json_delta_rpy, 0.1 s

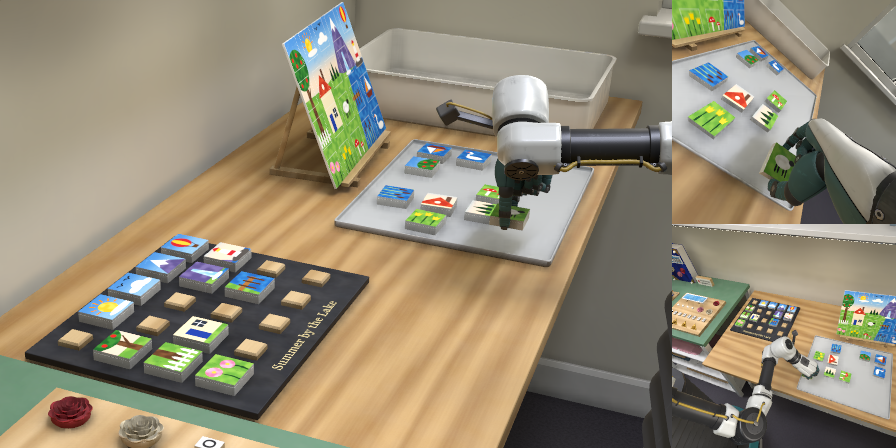R 317 -585 62, 1 0 -100, -14 -99 0, 30, tips 15 16 124, 14 77 125, 6 44 65, -10 41 59, -21 40 53. Base. Camera 298 859 686, 17 -89 -42, -98 -20 3

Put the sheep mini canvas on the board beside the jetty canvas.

{"arm": {"position": {"x": 20.0, "y": 18.4, "z": 1.2}, "rotation": {"roll": 0.0, "pitch": 0.0, "yaw": 5.1}, "grip": 0.15, "thumb": {"thumb_x": 1.0, "thumb_y": 3.0, "thumb_z": -0.1}, "index": {"index_x": 0.9, "index_y": -2.9, "index_z": -0.1}, "middle": {"middle_x": 0.0, "middle_y": -0.3, "middle_z": -1.8}, "ring": {"ring_x": 0.5, "ring_y": 0.7, "ring_z": -1.2}, "little": {"little_x": -0.2, "little_y": 1.1, "little_z": -1.2}}}
